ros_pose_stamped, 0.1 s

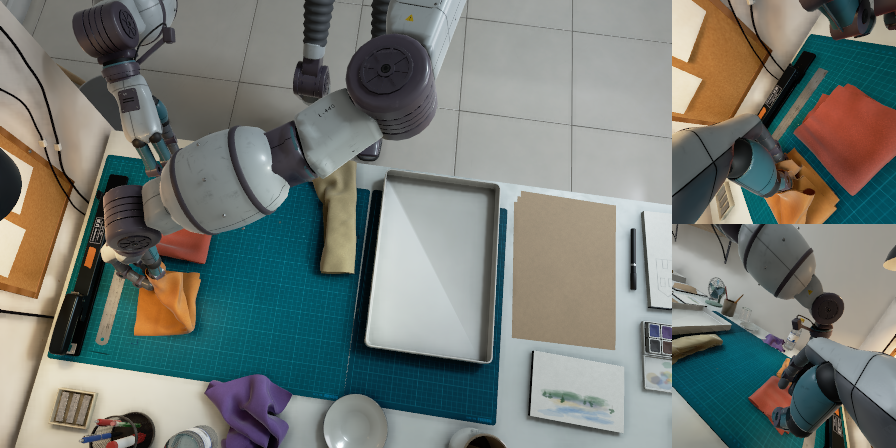R 560 -292 129, 25 24 -94, 92 25 31, 30, tips 21 33 153, 30 83 154, 6 83 154. L 788 -300 54, 38 29 -88, 10 93 35, 0, tips 20 -47 154, 30 -65 156, 6 -64 154. Base. Camera 924 78 1038, -29 -3 -96, -14 99 1
right_pose: {position: {x: 0.5596, y: -0.2925, z: 0.1290}, orientation: {x: 0.588, y: 0.789, z: 0.174, w: 0.029}}
right_gripper: {position: 0.0299}
right_thumb: {thumb_x: 0.0211, thumb_y: 0.0330, thumb_z: 0.1529}
right_index: {index_x: 0.0298, index_y: 0.0835, index_z: 0.1543}
right_middle: {middle_x: 0.0056, middle_y: 0.0832, middle_z: 0.1542}
left_pose: {position: {x: 0.7885, y: -0.3002, z: 0.0545}, orientation: {x: 0.082, y: 0.966, z: 0.166, w: 0.180}}
left_gripper: {position: 0.0000}
left_thumb: {thumb_x: 0.0203, thumb_y: -0.0473, thumb_z: 0.1544}
left_index: {index_x: 0.0296, index_y: -0.0653, index_z: 0.1557}
left_middle: {middle_x: 0.0059, middle_y: -0.0636, middle_z: 0.1539}
base: {forward: 0.0000, left: 0.0000, turn_left: 0.000}

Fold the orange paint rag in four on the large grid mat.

right_pose: {position: {x: 0.5596, y: -0.2927, z: 0.1292}, orientation: {x: 0.588, y: 0.789, z: 0.175, w: 0.029}}
right_gripper: {position: 0.0304}
right_thumb: {thumb_x: 0.0212, thumb_y: 0.0327, thumb_z: 0.1530}
right_index: {index_x: 0.0298, index_y: 0.0831, index_z: 0.1544}
right_middle: {middle_x: 0.0056, middle_y: 0.0828, middle_z: 0.1537}
left_pose: {position: {x: 0.7881, y: -0.3033, z: 0.0471}, orientation: {x: 0.077, y: 0.966, z: 0.171, w: 0.178}}
left_thumb: {thumb_x: 0.0218, thumb_y: -0.0587, thumb_z: 0.1513}
left_index: {index_x: 0.0291, index_y: -0.0554, index_z: 0.1528}
left_middle: {middle_x: 0.0060, middle_y: -0.0633, middle_z: 0.1535}
base: {forward: -0.0001, left: -0.0001, turn_left: 0.000}
